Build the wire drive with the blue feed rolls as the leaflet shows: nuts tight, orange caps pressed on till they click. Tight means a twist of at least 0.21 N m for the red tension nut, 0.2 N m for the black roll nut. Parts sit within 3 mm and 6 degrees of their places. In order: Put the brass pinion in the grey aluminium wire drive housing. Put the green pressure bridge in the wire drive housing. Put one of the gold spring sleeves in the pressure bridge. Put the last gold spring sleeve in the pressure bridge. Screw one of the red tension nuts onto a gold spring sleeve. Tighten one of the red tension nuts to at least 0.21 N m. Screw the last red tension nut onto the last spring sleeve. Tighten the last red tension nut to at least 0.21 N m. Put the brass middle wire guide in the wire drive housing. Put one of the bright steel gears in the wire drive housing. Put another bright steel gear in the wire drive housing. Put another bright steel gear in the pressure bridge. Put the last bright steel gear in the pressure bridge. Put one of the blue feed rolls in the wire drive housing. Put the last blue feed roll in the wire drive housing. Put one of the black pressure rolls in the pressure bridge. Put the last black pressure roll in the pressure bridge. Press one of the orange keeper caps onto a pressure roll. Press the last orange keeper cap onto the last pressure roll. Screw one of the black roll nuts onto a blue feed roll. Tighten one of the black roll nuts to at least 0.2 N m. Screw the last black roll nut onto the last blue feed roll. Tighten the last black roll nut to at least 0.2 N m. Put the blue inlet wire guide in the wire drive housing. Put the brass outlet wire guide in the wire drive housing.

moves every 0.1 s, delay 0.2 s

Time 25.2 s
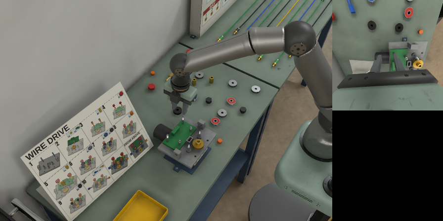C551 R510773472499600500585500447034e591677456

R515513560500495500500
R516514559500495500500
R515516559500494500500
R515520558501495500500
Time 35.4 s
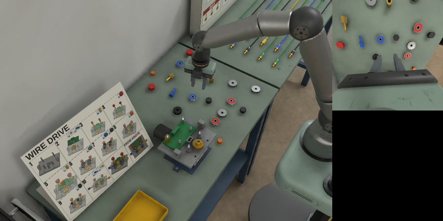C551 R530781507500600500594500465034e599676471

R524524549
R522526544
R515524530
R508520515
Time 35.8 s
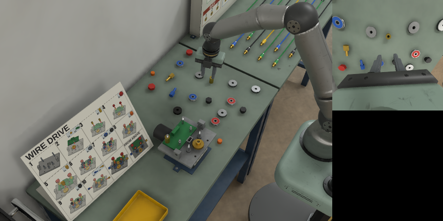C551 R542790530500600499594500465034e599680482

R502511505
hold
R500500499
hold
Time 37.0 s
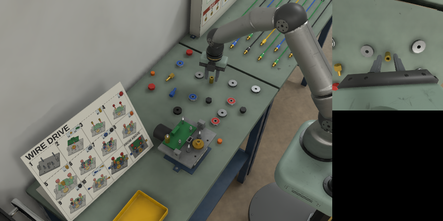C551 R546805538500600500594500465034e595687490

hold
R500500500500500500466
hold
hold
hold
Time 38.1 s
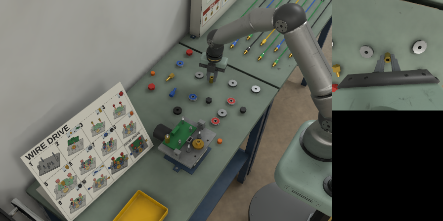C551 R546805538500600500594500465018e595687490

R482468458e508483474
R480470454
R478472452
R477474450
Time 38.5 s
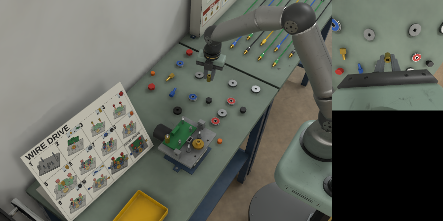C551 R541792526500600500594500465018e598680480

R477476450
R477477449
R477478448
R477479448
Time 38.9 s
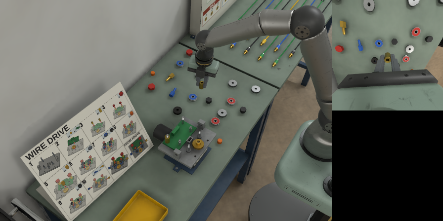C551 R531780504500600500594500465018e600675469

R477481448
R477484449
R478491452
R481497459
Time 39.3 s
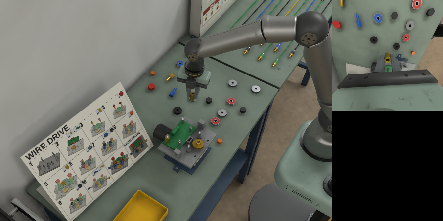C551 R520770481500600500594500465018e599673460

R489506474
R495512488
R499510497
hold
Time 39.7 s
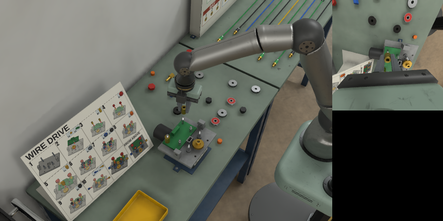C551 R512769464500600500594500465018e595675455

hold
hold
hold
R499500500
R499501501
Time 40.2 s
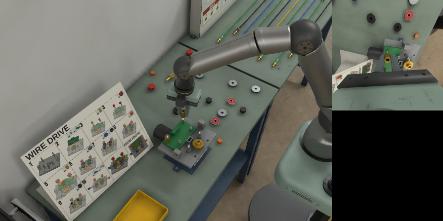C551 R512772463500600500594500465018e594675455

R500503501
R500505500
R500505500
R500505500
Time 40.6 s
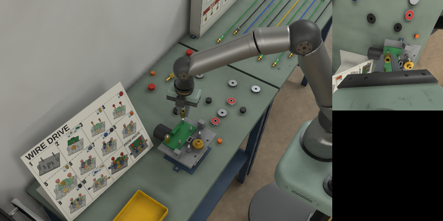C551 R512772463500600500594500465018e593676455

R500506500
R500506500
R500505500
R500505500
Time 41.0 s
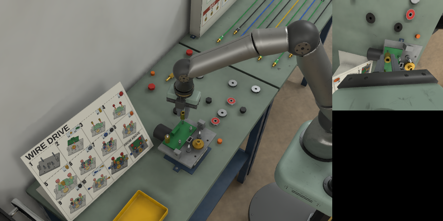C551 R512775463500600500594500465018e592676455

R500505500
R500505500
R500507500
R500509500
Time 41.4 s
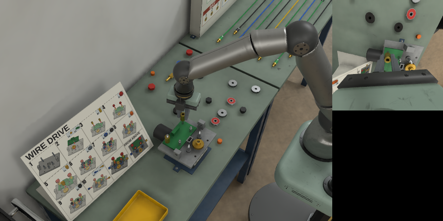C551 R512777463500600500594500465018e592677455

R500511500
R499500500
hold
hold
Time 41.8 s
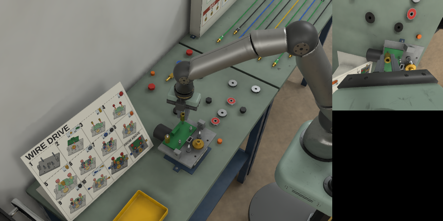C551 R512777463500600500594500465017e591677455

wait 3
R500500500
hold
R500500499
R500502499
R500504499
R500506500
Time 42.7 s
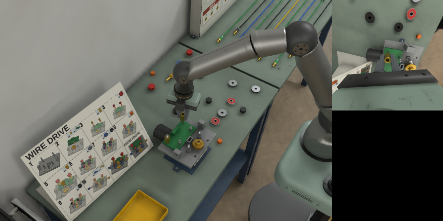C551 R512777463500600500594500465017e591677455

R500509500
R500511500
R499500500
R500500500
hold
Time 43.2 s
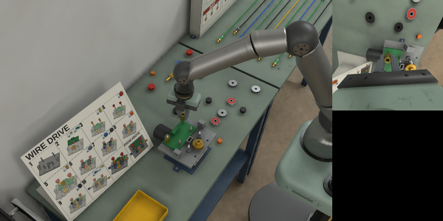C551 R512777463500600500594500465017e591677455

hold
hold
hold
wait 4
R500501500
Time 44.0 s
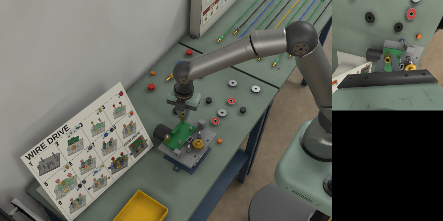C551 R512777463500600500594500465017e591677455

hold
R500500499
R501500499
hold
hold
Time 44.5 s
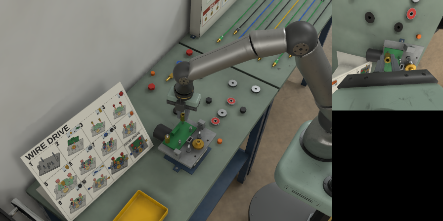C551 R512777463500600500594500465017e591677455

R500500500
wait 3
R500501499
hold
R500502500
R500504500
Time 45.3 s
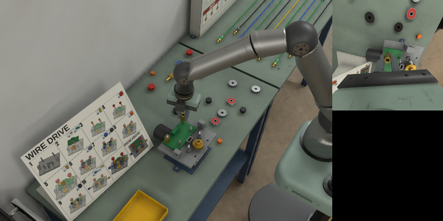C551 R512778463500600500594500465017e591677455

R500505500
R500505500
R500505500
R500505500
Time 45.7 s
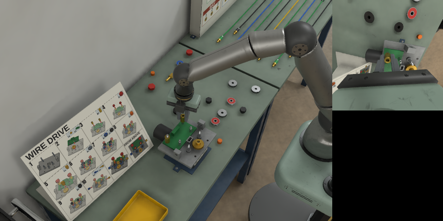C551 R512779463500600500594500465017e591677455

R500505500
R500505500
R500505500
R500505500
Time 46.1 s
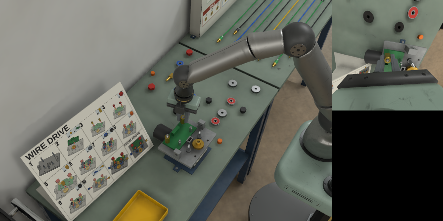C551 R512782463500600500594500465017e590678455

R500505500
hold
hold
R500501500500500500510
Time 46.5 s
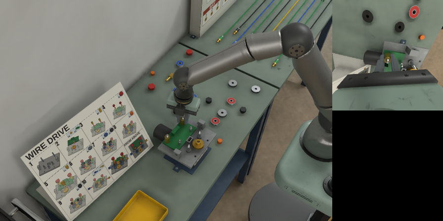C551 R512784463500600500594500465017e589678455

R500501500500500500505
R500500500
hold
hold
hold
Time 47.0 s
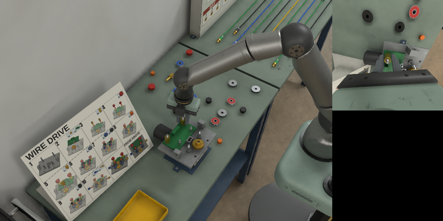C551 R512784463500600500594500465022e589678455

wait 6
R501490500
R501479501
R500472502500499500500
R498474504500496500523
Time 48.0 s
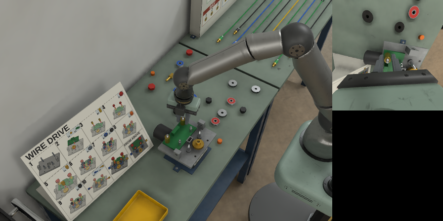C551 R512782463500600500594500465022e590678455

R492483514500486500500
R487495526500476499500
R483504534500470499500
R482508537500466500500
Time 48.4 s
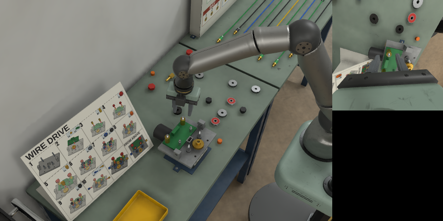C551 R510771466500600500597500475045e593676456

R481510538500464501500
R481512539500464500500
R482513538500465500500
R481515538500465500500
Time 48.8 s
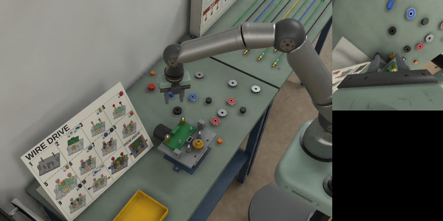C551 R503774482500600500597500525045e585683466

R482516537500465500500
R482517537500465501500
R482517537500465501500
R481517537500466500500
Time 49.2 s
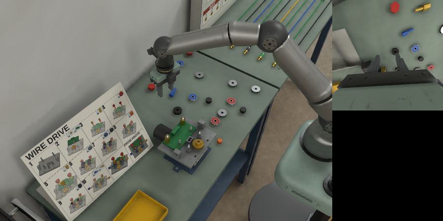C551 R495781499501600500570500571045e578694478

R481520536501466500500
R482522536501467501500
R484522533500469501500
R485523530500472500500
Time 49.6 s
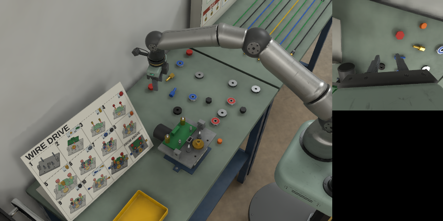C551 R487789515501600500524500597045e570711488

R490522520500480500500
R494518510500490500500
R498509505501496501500
hold
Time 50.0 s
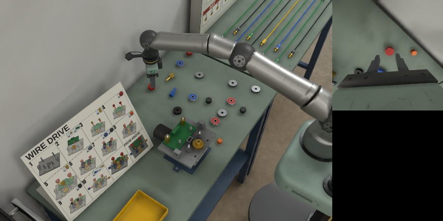C551 R481799528501600499484501599045e564731493

hold
hold
R499508499
R499516499
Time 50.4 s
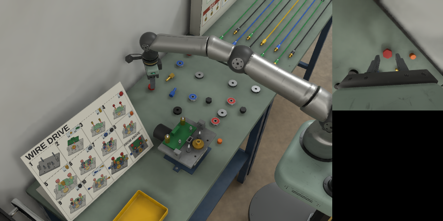C551 R480801529500600500480500598045e563733494

R499517500
R500511500
R500505500
hold
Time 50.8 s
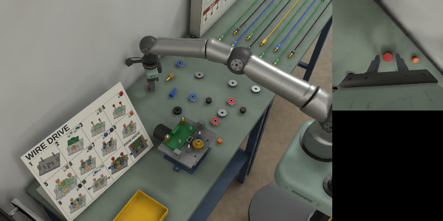C551 R480806529500600500480500598045e563735494

R500500500500500500460
R500500500500500500460
R500500500500500500469
hold
